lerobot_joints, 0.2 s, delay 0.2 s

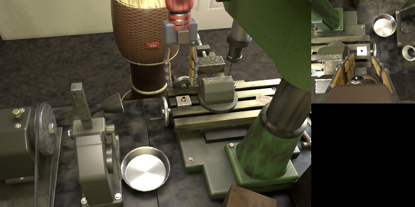R joints -2 9 34 90 2 29 1, 666 33 209, 30 2 -96, 1 -100 -2, 61. Torso joints 345. Camera 1274 -130 797, -66 9 -75, 14 99 0
{"j1.pos": -2.2, "j2.pos": 8.7, "j3.pos": 34.5, "j4.pos": 90.4, "j5.pos": 1.8, "j6.pos": 28.9, "j7.pos": 0.6, "grip.pos": 46, "t1.pos": 345.2}

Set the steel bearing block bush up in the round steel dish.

{"j1.pos": -2.9, "j2.pos": 10.9, "j3.pos": 34.0, "j4.pos": 87.9, "j5.pos": -1.6, "j6.pos": 29.0, "j7.pos": 4.2, "grip.pos": 46, "t1.pos": 345.2}
